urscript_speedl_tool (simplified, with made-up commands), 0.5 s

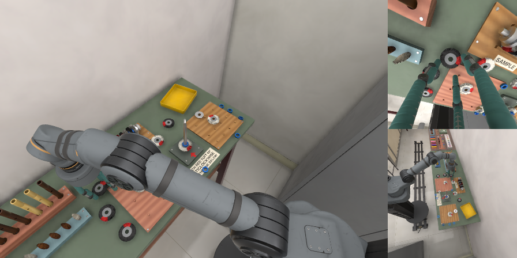R -305 696 258, 7 100 1, -46 2 89, 63. Base. Camera 726, 2 80 60, 100 -2 0

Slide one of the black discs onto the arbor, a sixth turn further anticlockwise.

speedl(in_tool([-0.169, 0.003, -0.138, -0.06, 0.07, 0.40]), a=5)
rq_move(140)
set_base([0.000, 0.000, 0.000])
